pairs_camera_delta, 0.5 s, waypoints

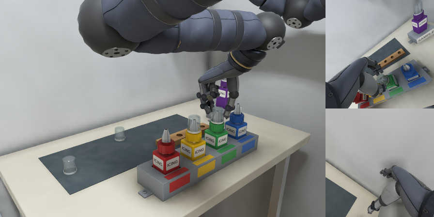R 35 -270 920, 0 94 34, -70 -25 67, 96, tips 15 -12 123, 21 106 124, 4 106 125, -13 107 122, -28 104 102. L 136 3 691, -1 94 34, 70 25 -67, 32, tips 15 -22 124, 24 -69 125, 6 -69 125, -10 -41 56, -22 -42 51. Camera 374, 0 -94 -34

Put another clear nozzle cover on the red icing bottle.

R: position x=+0 y=+0 z=+0 | L: position x=-70 y=-50 z=+14 rotation rx=+0.1 ry=+0.0 rz=+0.0 grip=+9 thumb thumb_x=+0 thumb_y=+4 thumb_z=+0 index index_x=+0 index_y=-5 index_z=+0 middle middle_x=+0 middle_y=-5 middle_z=+0 ring ring_x=+0 ring_y=+1 ring_z=+8 little little_x=+0 little_y=+2 little_z=+6
